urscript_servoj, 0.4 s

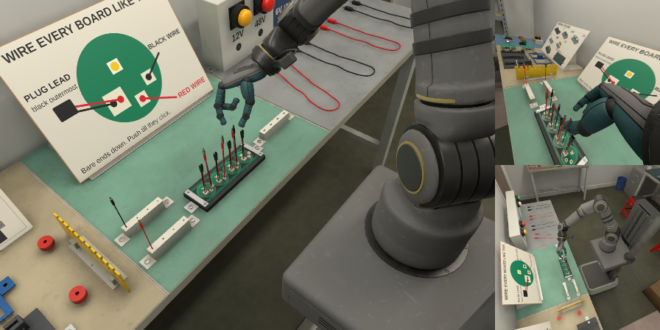R joints 39 26 17 114 54 55 -84, 439 -1 139, -23 45 -86, 84 53 5, 13, tips 12 21 105, 12 57 105, 6 37 62. Torso joints 534. Base. Camera 18 404 635, 47 -49 -73, -75 -66 -4
servoj([0.6840, 0.4451, 0.2974, 1.9847, 0.9418, 0.9614, -1.4675])
rq_move(214)
set_thumb([0.012, 0.021, 0.105])
set_index([0.012, 0.057, 0.105])
set_middle([0.006, 0.037, 0.062])
set_torso([0.534])
set_base([0.000, 0.000, 0.0000])

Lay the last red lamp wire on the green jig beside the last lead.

servoj([0.5728, 0.3278, 0.3895, 2.1087, 1.0371, 0.8250, -1.3837])
rq_move(213)
set_thumb([0.012, 0.022, 0.105])
set_middle([0.006, 0.037, 0.061])
set_base([0.000, 0.000, 0.0001])
